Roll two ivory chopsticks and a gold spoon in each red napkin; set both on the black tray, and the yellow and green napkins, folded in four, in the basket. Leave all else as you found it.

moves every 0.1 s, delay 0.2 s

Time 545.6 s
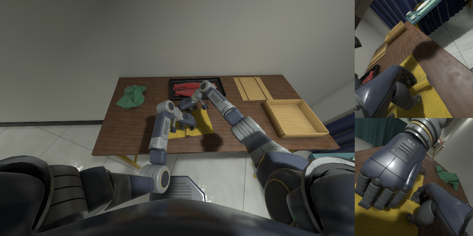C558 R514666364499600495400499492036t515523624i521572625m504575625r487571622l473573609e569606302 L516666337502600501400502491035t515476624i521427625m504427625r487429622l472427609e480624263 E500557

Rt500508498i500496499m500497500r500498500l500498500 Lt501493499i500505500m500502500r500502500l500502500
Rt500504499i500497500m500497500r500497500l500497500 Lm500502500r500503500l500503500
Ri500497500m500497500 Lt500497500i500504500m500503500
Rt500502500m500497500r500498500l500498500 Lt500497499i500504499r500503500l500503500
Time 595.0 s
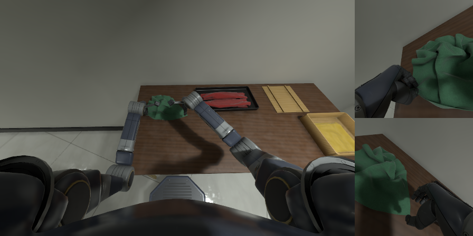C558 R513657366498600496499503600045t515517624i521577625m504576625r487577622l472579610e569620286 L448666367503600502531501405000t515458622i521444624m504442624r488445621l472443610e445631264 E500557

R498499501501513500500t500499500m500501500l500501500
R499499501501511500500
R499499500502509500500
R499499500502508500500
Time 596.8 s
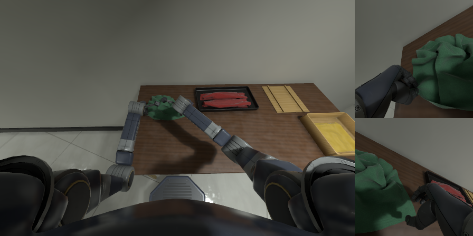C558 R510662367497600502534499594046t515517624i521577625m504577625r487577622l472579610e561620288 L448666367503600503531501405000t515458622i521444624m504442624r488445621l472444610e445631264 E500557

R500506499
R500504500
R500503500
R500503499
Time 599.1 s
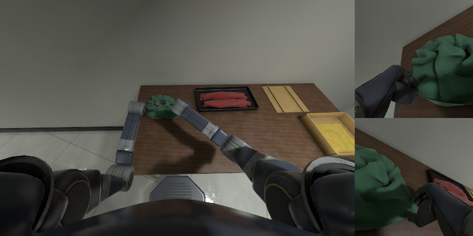C558 R509666368497600503536499593028t515526624i521568625m504571625r487566622l472568610e560620289 L448666367503600503531501405000t515458622i521444624m504442624r488445621l472444610e445631264 E500557

hold
Rt500502500i500499500m500499501
Rt500502500i500498500m500499501r500499500l500499500
Rt500502500m500498501r500498500l500498500
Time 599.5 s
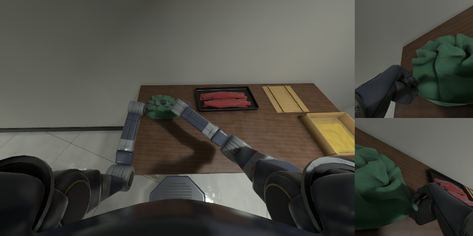C558 R509666368497600503536499593014t516537622i521562624m504567624r487564622l472566610e560620288 L448666367503600502531501405000t515458622i521444624m504443624r488445621l472444610e445631264 E500557

Rt500502500i500498500r500498500
Rt500502500i500498500m500498501r500498500l500498500
Rt500502499m500498500r500498500l500498500
Rt500502499i500498499r500498500l500498500
Rt500502500i500498500r500498500l500498500
Rm500499500
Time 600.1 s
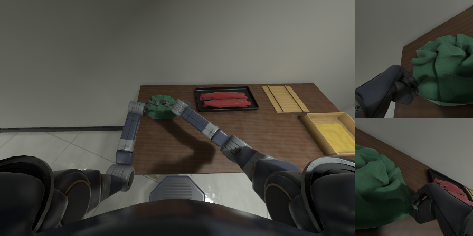C558 R509666368497600503536499593007t516540622i521559624m504564624r487561622l473563610e560620288 L448666367503600502531501405000t515458622i521444624m504442624r488445621l472444610e445631264 E500557

hold
Rt500502500i500498500m500499501r500499500l500499500
Rm500498501r500498500l500498500
hold
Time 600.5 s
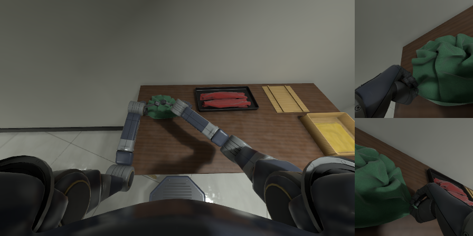C558 R509666368497600503536499593004t516542622i521558624m504562624r487559622l473561610e560620288 L448666367503600502531501405000t515458622i521444624m504442624r488445621l472444610e445631264 E500557

Rt499500500r500498500l500498500
Rt499498501
hold
Rt500503499i500497499m500499500r500499500l500499500
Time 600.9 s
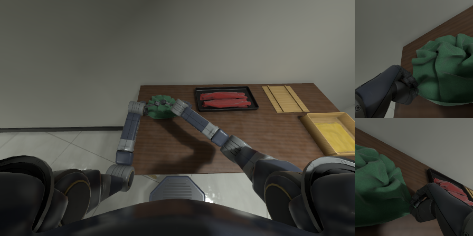C558 R509666368497600503536499593002t516542622i521557624m504560624r487557622l473559610e560620288 L448666367503600502531501405000t515458622i521444624m504442624r488445621l472444610e445631264 E500557

Rt501505498
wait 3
L500501499
R500500498
R500499498 L500500499
R500498499 L500498498
R501497499m500499500 L500497499
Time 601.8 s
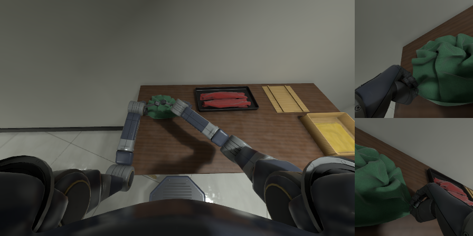C558 R509666367497600502536499593001t516542622i521556624m504560624r487555622l473558610e560620288 L448666367503600502531501405000t515458622i521444624m504443624r488445621l472444610e445631264 E500557

R501496499 L500496499t501497499
R500495499 L500495499
R500495499 L501495499i500503499
R500495499 L501495499
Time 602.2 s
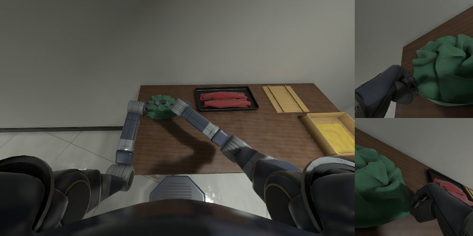C558 R509665367497600502536499593001t516542622i521556624m504559624r487555622l473558610e560620288 L448665367503600502531501405000t516458622i521444624m504442624r488445621l472444610e445631264 E500557

R501494499 L500494499
R501492499 L500492499
R500490499 L500490499
R500489499 L501489499
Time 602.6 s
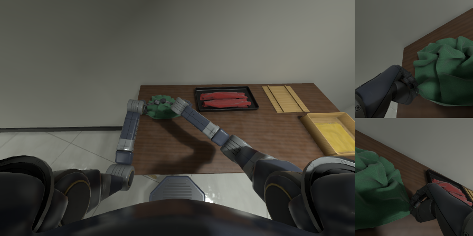C558 R509663367497600502536499593001t516542622i521556624m504559624r487555622l473558610e560620288 L448663366503600502531501405000t516458622i521444624m504442624r488445621l472444610e445631264 E500557

R500488499 L500488499
R501488500 L500488499
R501489499 L500488500
R500490499 L501490499
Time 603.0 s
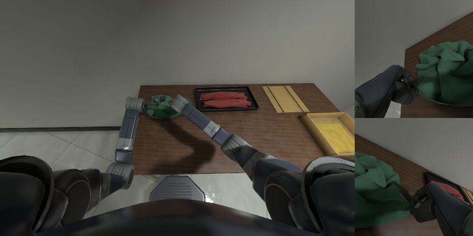C558 R509659367497600502536499593001t516542622i521556624m504559624r487555622l473558610e560619289 L448659366503600502531501405000t516458622i521444624m504442624r488445621l472444610e445631265 E500557

R500492499 L501493499
R500495499 L500495499
hold
L500498499
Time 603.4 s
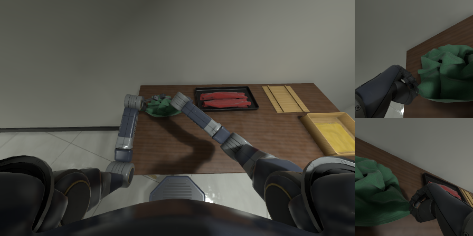C558 R509655367497600502536499593001t516542622i521556624m504559624r487555622l473558610e560618290 L449655366503600502531501405000t516458622i521444624m504442624r488445621l472444610e444630267 E500557

hold
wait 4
R501497499 L500497499
R501494499501499500500 L501495499501501500500
R502490499501498500500 L501490499
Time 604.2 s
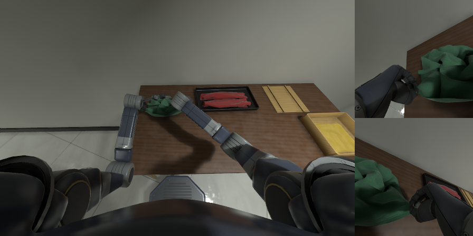C558 R509654367497600502536499593001t516542622i521556624m504559624r487555622l473558610e560618290 L448654366503600502531501405000t516458622i521444624m504442624r488445621l472444610e444630267 E500557

R502487498501497500500 L501487498501502500500
R503483498501497500500e506496503 L501482499501503500500
R503480498501496500500e507495504 L501480499501504500500
R503477498501496500500e506496504 L501478498501504500500
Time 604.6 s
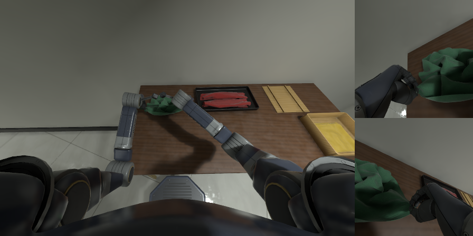C558 R509650367497600503533498594001t516542622i521556624m504559624r487555622l473558610e561618290 L449650366503600503528502404000t516458622i521444624m504442624r488445621l472444610e444630267 E500557

R503475497501495500500e505496504 L502476498501504500500
R504474498502495500500e506496504 L502474498502504500500
R504474498502495500500e506495505 L502473498502504500500
R504474497502495500500 L502473498501504500500
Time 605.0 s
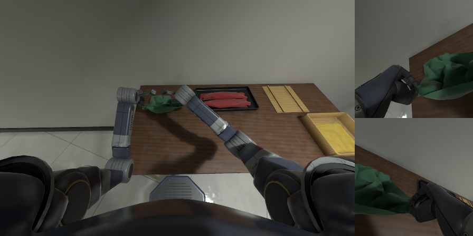C558 R511641367497600505528496596001t516542622i521556624m504559624r487555622l473558610e564616292 L449642366504600505523504403000t516458622i521444624m504442624r488445621l472444610e444629270 E500557

R504474497502495500500 L502473498501504500500
R503475497501496499500 L502475498502504500500
R503476498501497500500 L501476497502503500500
R503477497502497500500 L501477497502503500500
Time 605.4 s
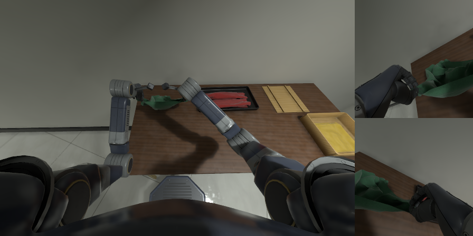C558 R512629366496600508520493598001t516542622i521556624m504559624r487555622l473558610e566615293 L450629366504600507516506402000t516458622i521444624m504442624r488445621l472444610e443627275 E500557

R504477496503497500500 L502477496502503500500
R503475494503497500500 L502475495503502500500
R503474493503497500500e505492507 L502474494503502500500
R504472492503497500500 L502472492503503500500
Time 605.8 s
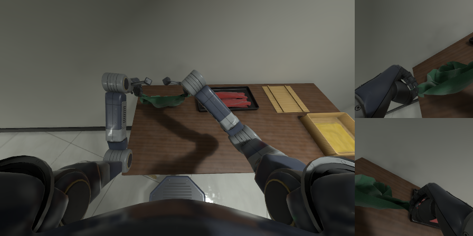C558 R514619365496599511515490598001t516542622i521556624m504559624r487555622l473558610e568612296 L451619365504599510512510401000t516458622i521444624m504442624r488445621l472444610e442625279 E500557

R504472491503497500500 L502472491503503500500
R504471490503497500500 L501471491504503499500
R504471490504497500500 L502471490504503499500
R504471489504497500500 L502471490504502500500e494491512
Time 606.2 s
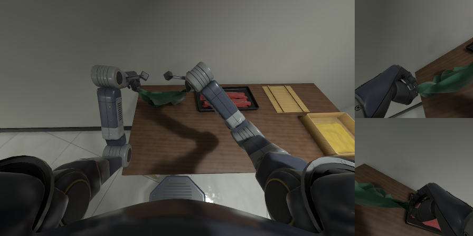C558 R515607362495599515510485598001t516542622i521556624m504559624r487555622l473558610e569609299 L451607362505599515508515401000t516458622i521444624m504442624r488445621l472444610e441623283 E500557

R504472489504497500500 L502472490504502500500
R503472489504497501500 L502473489504503500500
R503474489504497501500e504489508 L502473489503503500500
R503475490503498500500 L502474490503502500500
